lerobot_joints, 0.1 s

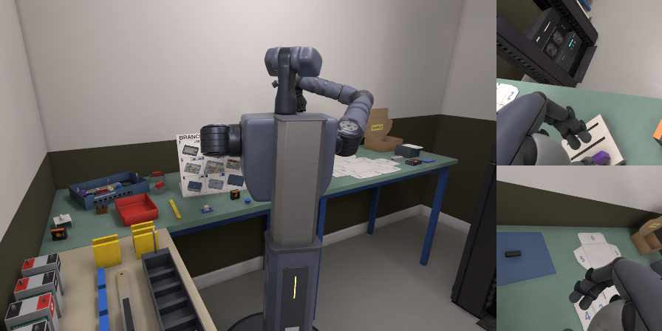R joints 112 37 -84 100 73 -104 84, 561 -180 329, 0 1 -100, 88 -47 0, 29, tips 15 25 124, 24 69 125, 7 69 125, -10 40 66, -21 39 60. L joints 73 -1 -77 74 94 -69 -42, 452 -179 74, 0 0 -100, 35 94 0, 14, tips 15 -32 124, 23 -62 125, 6 -62 125, -10 -41 66, -21 -39 59. Torso joints 692. Base. Camera -870 237 547, 94 -12 -31, -12 -99 1
{"right_j1.pos": 112.0, "right_j2.pos": 37.4, "right_j3.pos": -84.5, "right_j4.pos": 99.7, "right_j5.pos": 73.0, "right_j6.pos": -104.3, "right_j7.pos": 84.3, "right_grip.pos": 31, "right_thumb_x.pos": 15.4, "right_thumb_y.pos": 24.9, "right_thumb_z.pos": 124.1, "right_index_x.pos": 23.5, "right_index_y.pos": 69.4, "right_index_z.pos": 125.5, "right_middle_x.pos": 6.6, "right_middle_y.pos": 69.1, "right_middle_z.pos": 125.2, "right_ring_x.pos": -9.9, "right_ring_y.pos": 40.5, "right_ring_z.pos": 66.4, "right_little_x.pos": -21.2, "right_little_y.pos": 38.9, "right_little_z.pos": 59.7, "left_j1.pos": 72.9, "left_j2.pos": -0.9, "left_j3.pos": -77.4, "left_j4.pos": 73.8, "left_j5.pos": 93.7, "left_j6.pos": -68.5, "left_j7.pos": -42.4, "left_grip.pos": 15, "left_thumb_x.pos": 15.0, "left_thumb_y.pos": -32.3, "left_thumb_z.pos": 124.1, "left_index_x.pos": 23.4, "left_index_y.pos": -61.6, "left_index_z.pos": 125.5, "left_middle_x.pos": 6.2, "left_middle_y.pos": -61.9, "left_middle_z.pos": 124.9, "left_ring_x.pos": -10.0, "left_ring_y.pos": -40.6, "left_ring_z.pos": 65.7, "left_little_x.pos": -20.9, "left_little_y.pos": -39.4, "left_little_z.pos": 59.3, "t1.pos": 691.5, "forward.pos": 0.0, "left.pos": 0.0, "turn_left.pos": 0.0}

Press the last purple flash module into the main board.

{"right_j1.pos": 112.0, "right_j2.pos": 37.3, "right_j3.pos": -84.5, "right_j4.pos": 99.7, "right_j5.pos": 73.0, "right_j6.pos": -104.3, "right_j7.pos": 84.3, "right_grip.pos": 31, "right_thumb_x.pos": 15.6, "right_thumb_y.pos": 25.4, "right_thumb_z.pos": 124.1, "right_index_x.pos": 24.0, "right_index_y.pos": 69.0, "right_index_z.pos": 124.9, "right_middle_x.pos": 6.5, "right_middle_y.pos": 69.1, "right_middle_z.pos": 125.1, "right_ring_x.pos": -9.9, "right_ring_y.pos": 40.5, "right_ring_z.pos": 66.4, "right_little_x.pos": -21.0, "right_little_y.pos": 38.9, "right_little_z.pos": 59.8, "left_j1.pos": 71.7, "left_j2.pos": -1.1, "left_j3.pos": -77.7, "left_j4.pos": 72.8, "left_j5.pos": 93.5, "left_j6.pos": -68.2, "left_j7.pos": -43.4, "left_grip.pos": 17, "left_thumb_x.pos": 14.5, "left_thumb_y.pos": -31.9, "left_thumb_z.pos": 123.3, "left_index_x.pos": 23.4, "left_index_y.pos": -61.8, "left_index_z.pos": 125.7, "left_middle_x.pos": 6.8, "left_middle_y.pos": -62.2, "left_middle_z.pos": 124.8, "left_ring_x.pos": -10.0, "left_ring_y.pos": -40.6, "left_ring_z.pos": 64.8, "left_little_x.pos": -21.1, "left_little_y.pos": -38.9, "left_little_z.pos": 59.1, "t1.pos": 691.5, "forward.pos": -0.1, "left.pos": 0.0, "turn_left.pos": 0.0}
